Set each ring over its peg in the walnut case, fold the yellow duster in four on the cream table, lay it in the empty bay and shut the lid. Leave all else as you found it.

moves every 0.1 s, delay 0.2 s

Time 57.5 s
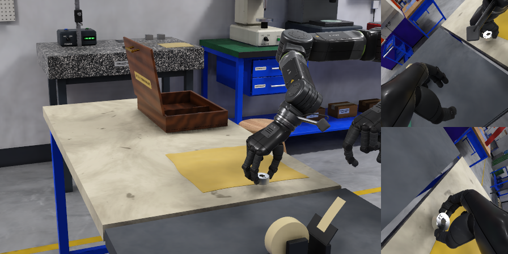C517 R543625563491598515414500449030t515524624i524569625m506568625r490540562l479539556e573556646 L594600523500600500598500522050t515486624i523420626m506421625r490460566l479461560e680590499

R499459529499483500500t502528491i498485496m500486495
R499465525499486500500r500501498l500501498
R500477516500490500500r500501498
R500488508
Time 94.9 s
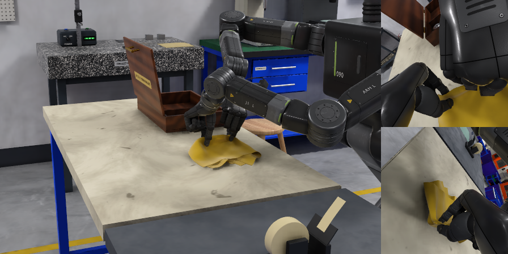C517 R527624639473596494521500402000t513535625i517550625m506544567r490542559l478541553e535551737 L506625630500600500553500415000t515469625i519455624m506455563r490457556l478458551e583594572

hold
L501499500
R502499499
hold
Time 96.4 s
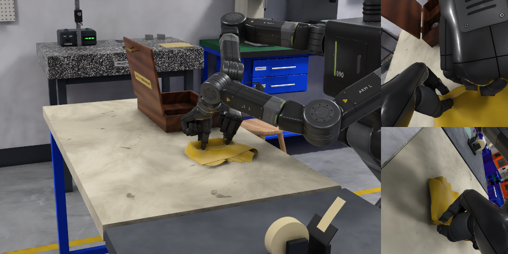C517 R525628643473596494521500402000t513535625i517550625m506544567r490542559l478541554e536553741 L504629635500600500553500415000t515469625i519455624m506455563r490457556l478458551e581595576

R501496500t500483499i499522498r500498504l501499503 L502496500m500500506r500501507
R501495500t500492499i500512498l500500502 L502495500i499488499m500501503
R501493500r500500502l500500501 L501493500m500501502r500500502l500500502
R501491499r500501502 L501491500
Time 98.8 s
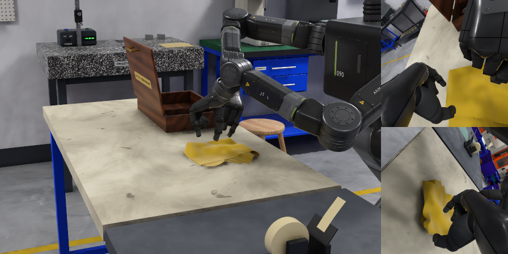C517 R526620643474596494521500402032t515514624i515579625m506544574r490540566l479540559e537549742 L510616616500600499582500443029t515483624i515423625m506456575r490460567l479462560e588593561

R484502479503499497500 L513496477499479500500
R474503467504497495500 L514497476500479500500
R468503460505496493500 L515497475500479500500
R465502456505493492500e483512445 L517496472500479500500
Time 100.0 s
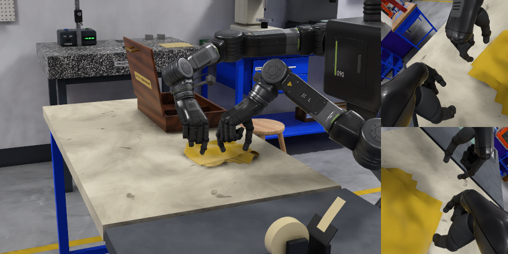C517 R501624612499600503547503412032t515514624i515579625m506544574r490540566l479540559e528562696 L527615586500600501598500521029t515484624i515423625m506456575r490460566l479461560e607598545

hold
hold
hold
hold
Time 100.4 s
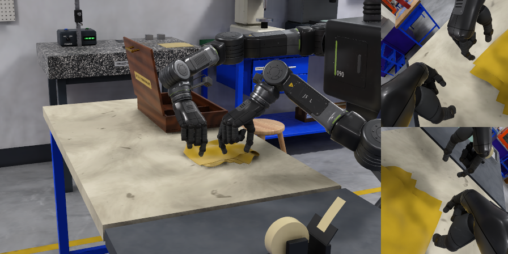C517 R501624611499600503548503412032t515514624i515579625m506544574r490540566l479540559e529564692 L527616585500600500597500523029t515484624i515423625m506456575r490460566l479461560e608599545

R500498502 L500499502
R500498502
hold
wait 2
R502509501499500500500
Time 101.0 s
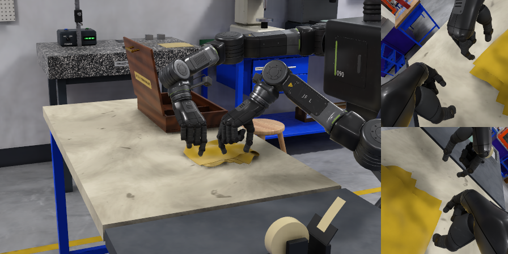C517 R500624612499600503548503412032t515514624i515579625m506544574r490540566l479540559e529563693 L527616586500600500597500523029t515484624i515423625m506456575r490460566l479461560e607599545

R502518501
R502521502499501499500e501511499
R501514501
R501507501
hold
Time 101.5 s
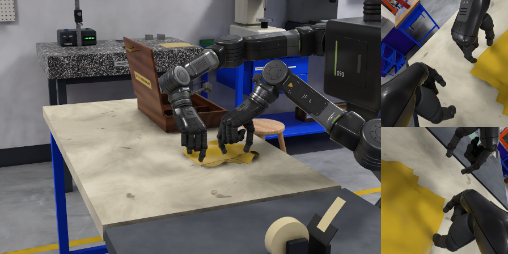C517 R501629612499600502548502412032t515514624i515579625m506544574r490540566l479540559e529567693 L527616586500600500597500523029t515484624i515423625m506456575r490460566l479461560e607599545

R501502501
hold
hold
Rt500505500i500495500
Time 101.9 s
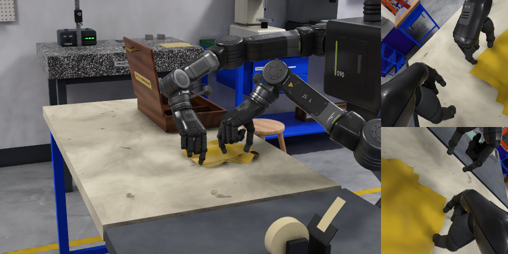C517 R501631612500600502547502412032t515514624i515579625m506544574r490540566l479540559e529567693 L527616586500600500597500523029t515484624i515423625m506456575r490460566l479461560e607599545

hold
Rt500505500
Rt500504500i500495500
Rt500504500i500495500
Rt500504500i500495500
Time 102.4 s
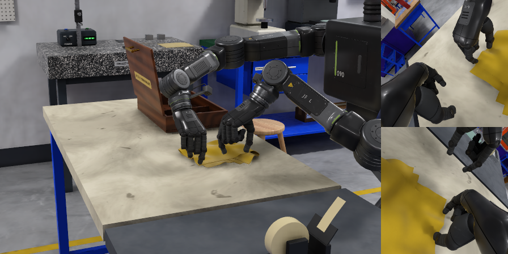C517 R501631612500600502547502412027t515518624i515575625m506544574r490540566l479540559e529567692 L527616586500600500597500523029t515484624i515423625m506456575r490460566l479461560e607599545

Rt500504500i500495500
Rt500504500i500495500
Rt500504500i500495500
Rt500505500i500495500
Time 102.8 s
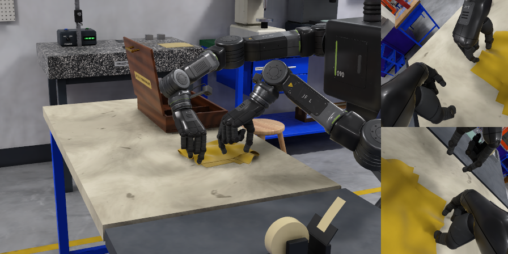C517 R501631612500600502547502412021t515521624i515570625m506544574r490540566l479540559e529567692 L527616586500600500597500523029t515484624i515423625m506456575r490460566l479461560e607599545

Ri500494500
Rt500505500i500494500
Rt501505500i501494500
Rt501505500i501494500
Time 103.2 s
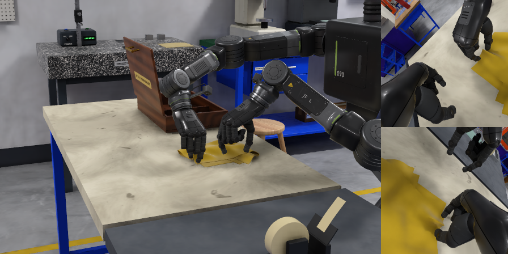C517 R500631612499600502547502412015t515524624i515564626m506544574r490540566l479540559e529567692 L527616586500600500597500523029t515484624i515423625m506456575r490460566l479461560e607599545

Rt501505500i501494500
Rt500505500i500494500
Rt500506500i501494500
Rt500506499i501493499
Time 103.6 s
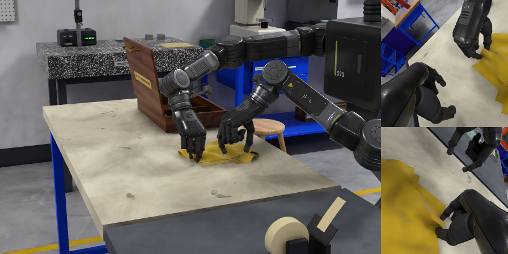C517 R500631612499600502547502412007t515529625i516557626m506544574r490540566l479540559e529567692 L527616586500600500597500523029t515484624i515423625m506456575r490460566l479461560e607599545

Rt500506499i501493498
Rt500506500i501494498
Rt500503500
Rt500505499r500500499
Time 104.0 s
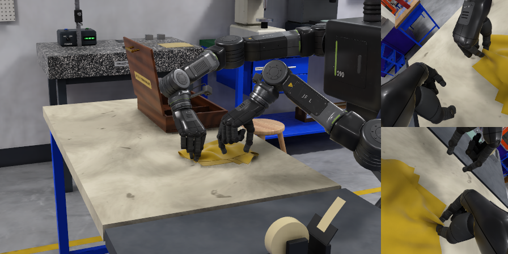C517 R500631612499600502547502412000t515533624i517551625m506544574r490540566l479540559e529567692 L527616586500600500597500523029t515484624i515423625m506456575r490460566l479461560e607599545

Rt501510497i501491497m500500497r500500497l500500498
Rt501513496i502488496
Rm500500497r500500497l501500497
Rt501513496i502488495m500500497r500500497
Rt501515496i502487495m500500497l501500498
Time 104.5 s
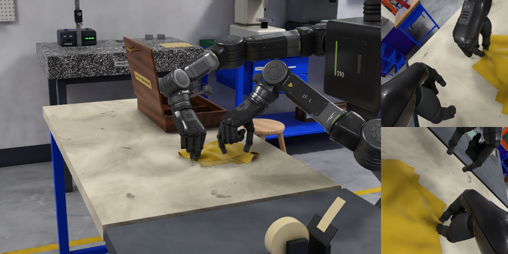C517 R500631612499600502547502412000t515534625i517550625m506544572r491540564l479540558e529567692 L527616586500600500597500523029t515484624i515423625m506456575r490460566l479461560e607599545

Rm500500497r499500497l500500498
Rm500500497l500500498
Rm500500497r500500497l500500498
Rt501516495m500500497r500501497l500501498
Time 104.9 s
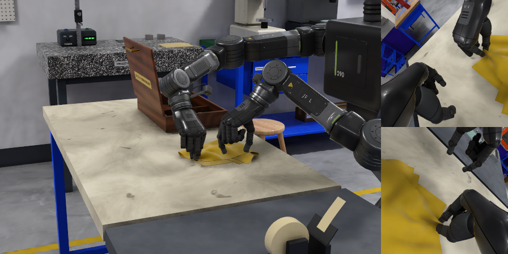C517 R500631612499600502547502412000t515534625i518549625m506544568r490540561l479540555e529567692 L527616586500600500597500523029t515484624i515423625m506456575r490460566l479461560e607599545

Rm500500497l500501498
Rm500501498l500501498
Rm500501498r500501499
Rl500501499
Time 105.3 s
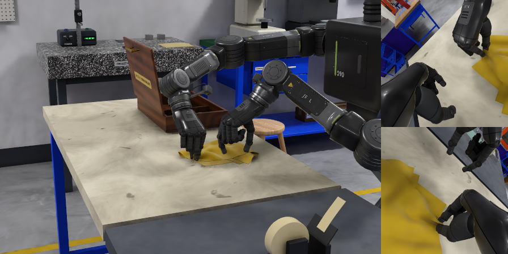C517 R500631612499600502547502412000t515534625i519549625m506544564r490541558l479541553e529567692 L527616586500600500597500523029t515484624i515423625m506456575r490460566l479461560e607599545

Rr500501499
Rr499501499
Rr499502499
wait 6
R501497503
R501492507
R500488512499500500500
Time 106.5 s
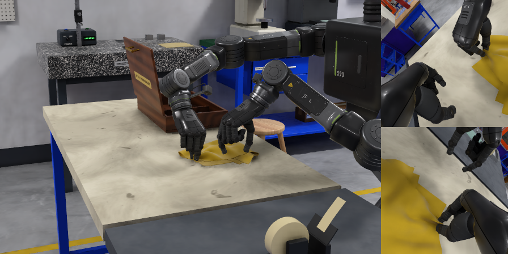C517 R500631612499600502547502412000t515534625i519549625m506545562r490543556l478542551e529567692 L527616586500600500597500523029t515484624i515423625m506456575r490460566l479461560e607599545

R499485517
R498486520498500499500
R498487519
R499492513
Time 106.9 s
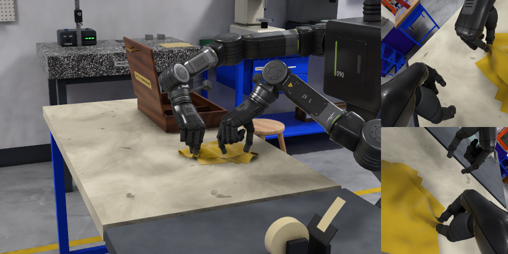C517 R500627616499600501547501412000t516535625i519549625m506545562r490543556l478542551e528565697 L527616586500600500597500523029t515484624i515423625m506456575r490460566l479461560e607599545

hold
hold
hold
hold
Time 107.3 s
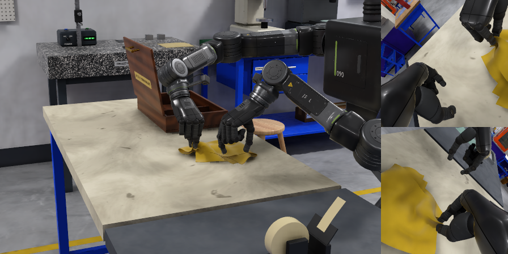C517 R499624620500600500547500412000t516534625i519549625m506545562r490543556l478542551e528564702 L527615586500600500597500523029t515484624i515423625m506456575r490460566l479461560e607599545

R501499501497500499500 L495502511499495502500
R500499502495500497500 L489506522499491504500e484504518
R500500503492500496500 L483509532498487505500
R499499504492500496500 L481509533498486506500
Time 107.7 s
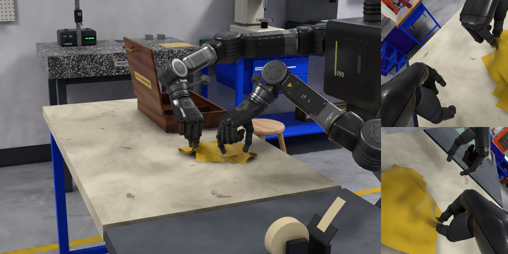C517 R499624620501600498547498412000t516535625i519549625m506545562r490543556l478542551e528564702 L526616588498600500596502526029t515484624i515423625m506456575r490460566l479461560e606599546

R500500503491500496500 L480510535497485506500
R500499503492500496500 L481511534497486506500
R501499502493500496500 L484514530497489505500
R500498501495500497500e500503500 L488518523498492504500
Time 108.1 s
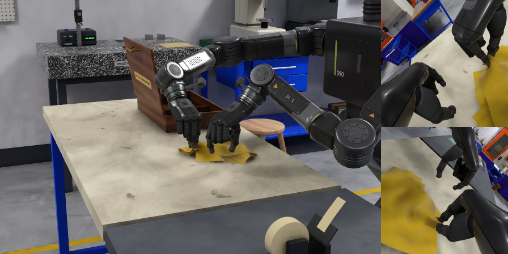C517 R499624621507599487547486413000t516535625i519549625m506545562r490543556l478542551e528568705 L518620600492600496590509543029t515484624i515423625m506456575r490460566l479461560e597602557

R501499500 L493519515
L497518509500498501500
L499514503
L501511501
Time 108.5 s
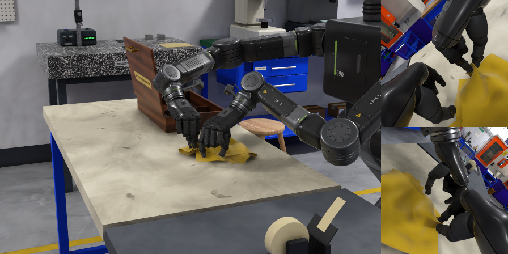C517 R499624621510598482546479414000t516535625i519549625m506545562r490543556l478542551e529570707 L513627608488599492585514551029t515484624i515423625m506456575r490460566l479461560e592605568

hold
hold
hold
L501503499
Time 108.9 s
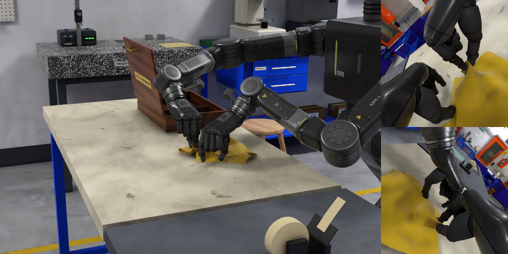C517 R499624621510598482546479414000t516535625i519549625m506545562r490543556l478542551e529570707 L513630609488599493584514552028t515483624i515423625m506456575r490460566l479461560e593607570

hold
R501499499 Lt501501501
Lt501502501
hold
R501499499
hold
Lt502502501
R501498500t500514496
R498496503501500501500t500512497i500489496
R494493507502500501500t500511497i500491496
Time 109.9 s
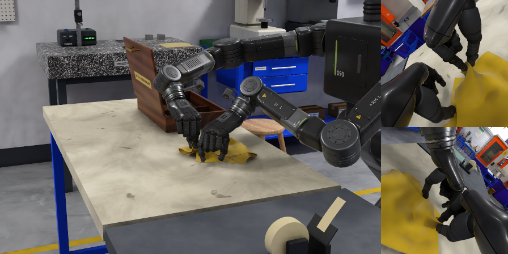C517 R499624621510598482546479414000t516535625i519549625m506545562r490543556l478542551e529570706 L513630609488599493584514552028t514483625i515423625m506456575r490460566l479461560e593607570

R491492509502500502500m500500501r500500501
R490491509503500502500t501510497i501492497m500500502r500499502l501499501 Lt502503500
R491491509503500502500m500499503l501499502
R491491509503500501500i501493498r500499502
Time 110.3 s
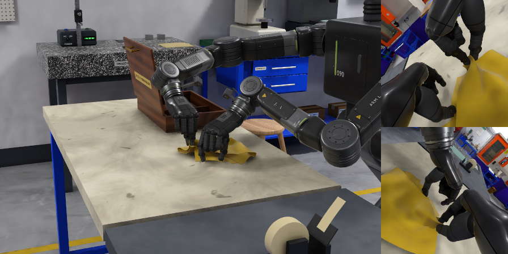C517 R497622623509598484547482413000t515534625i518549625m506545563r490543556l478542551e528569707 L513630609488599493585514552028t515483625i515423625m506456575r490460566l479461560e593607570

R492492509503500501500t501509498m500499502 Lt502503500
R491491509503500502500r500500501l500500501
R491491509503500502500m500500501r500500501
R492492509503500502500m500500501
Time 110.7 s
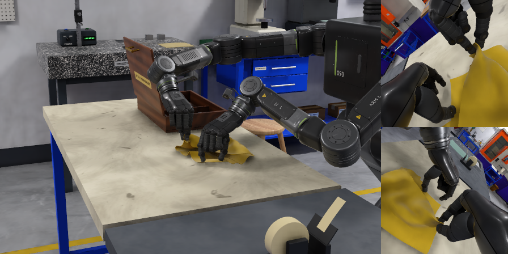C517 R493620627507599488547486413000t515535625i517550625m506544566r490542558l479541553e528567706 L513630609488599493585514552029t515484624i515423625m506456575r490460566l479461560e593607570

R495494506l501500501
Rm500500501r500499501
hold
hold
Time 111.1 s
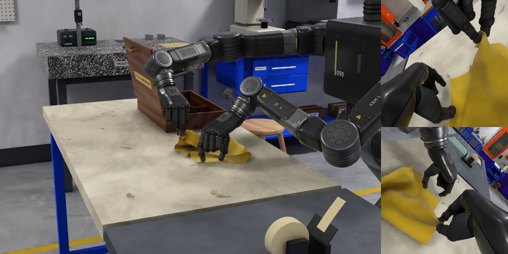C517 R490617630505599491547489412000t515535625i517550625m506544567r490542559l478541554e528564706 L513630609488599493585514552029t515484624i515423625m506456575r490460566l479461560e593607570

hold
hold
hold
hold
hold
Lt503503500
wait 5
Ri501493497
hold
Lt502502501
hold
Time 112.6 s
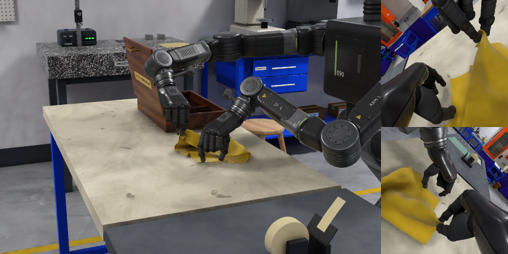C517 R490617630505599491547490412000t515535625i517550625m506544567r490541560l479541554e528564706 L513630609488599493585514552029t515484624i515423625m506456575r490460566l479461560e593607570

hold
Lt502503501
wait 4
L501499501500502499500t502505500i500498500e499496497
L500494502501505498500
L498494504503510495500t502506500
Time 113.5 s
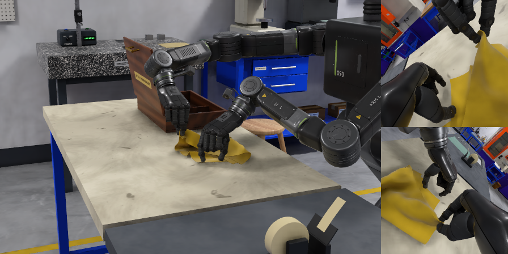C517 R490617630505599491547490412000t515536625i517551625m506544567r490541560l479541554e528564706 L513630609488599493585514552029t515484625i515423625m506456575r490460566l479461560e593607570

L496495505504514492500t500501500
L496500506504515491500t498498500
L497503505504513492500
L499506504503508495500
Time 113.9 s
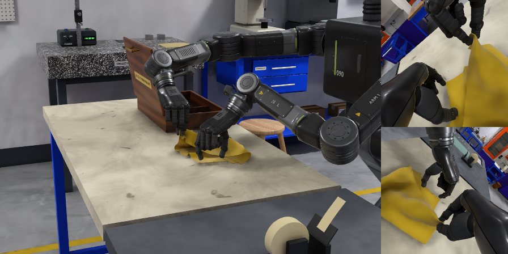C517 R490617630505599491547489412000t515536625i517551625m506544567r490541560l479541554e528564706 L512629610496600497592505540035t517488625i515421625m506456575r490460566l479461560e592604568

L500507501501504498500
L501505500
hold
hold
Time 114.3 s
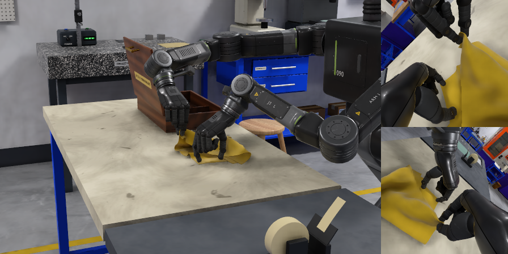C517 R490617630505599491547490412000t515536625i517551625m506544567r490541560l479541554e528564706 L511631612502600500595498531032t515486625i515421625m506456575r490460566l479461560e591603568

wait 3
Lt500495500i500504500
Li500505500
Lt500495500
Lt500495500i501505500
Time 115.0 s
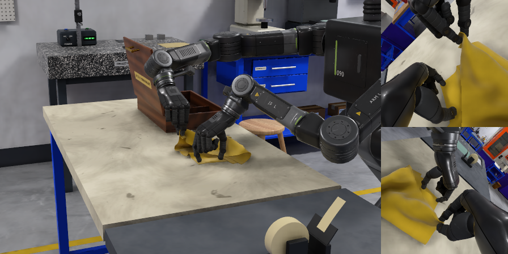C517 R490617630505599491547490412000t515536625i517551625m506544567r490541560l479541554e528564706 L511631612501600500595499530031t515486625i515422625m506456575r490460566l479461560e591603568

Lt500495500i501505500
Lt500495500
Lt500495499i500505500
Lt500495499
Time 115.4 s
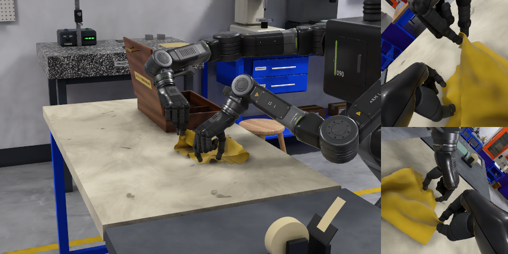C517 R490617630505599491547490412000t515536625i517551625m506544567r490541560l479541554e528564706 L511631612501600500595499530023t515480625i515426625m506456575r490460566l479461560e591603568

Lt500495500i500504500
Li500505500
Lt500497500
Lt500496500i500505500
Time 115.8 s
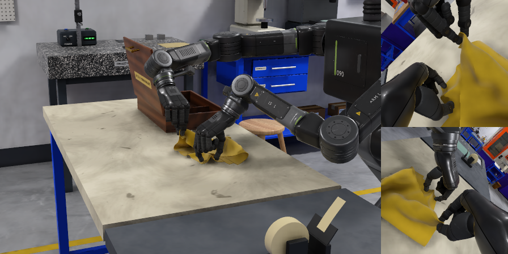C517 R490617630505599491547489412000t515536625i517551625m506544567r490541560l479541554e528564706 L511631612501600500595499530016t515474624i515429625m506456575r490460566l479461560e591603568

Lt500495500i500505500
Li500505500
Lt500496500i501505500
Lt500495500i501505500
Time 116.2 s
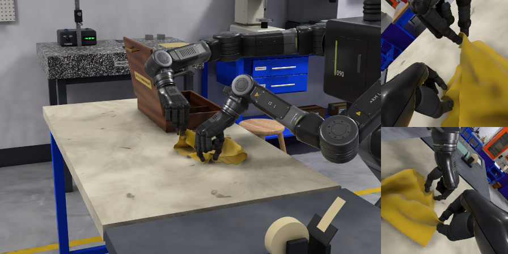C517 R490617630505599491547490412000t515536625i517551625m506544567r490541560l479541554e528564706 L511631612501600500595499530010t515470625i515433625m506456575r490460566l479461560e591603568

Lt500495500i501505500
Lt499495500i500505500
Lt500495500i500505500
Lt500495500i500505500
